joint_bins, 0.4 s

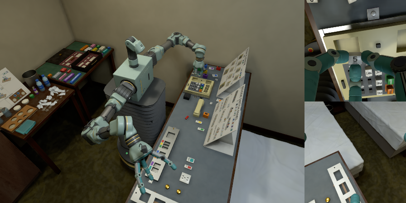R joints 152 82 -112 88 -142 91 -58, 485 -682 437, 76 -43 -49, -64 -63 -44, 142, tips 0 -82 147, 71 41 147, -71 41 147. L joints 98 80 -97 114 -124 110 19, 384 441 90, 0 0 -100, 94 35 0, 14, tips 0 18 146, 16 -9 146, -8 -5 143. Torso joints 289. Base. Camera 640 -960 1182, -32 62 -71, 91 41 -6

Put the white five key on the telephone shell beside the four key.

128 128 128 128 128 128 128 255 128 128 128 128 128 128 128 128 128 127 112 126 140 131 123 57 0 128 128 128 128 128 128 128 128 128 128 128 128 128
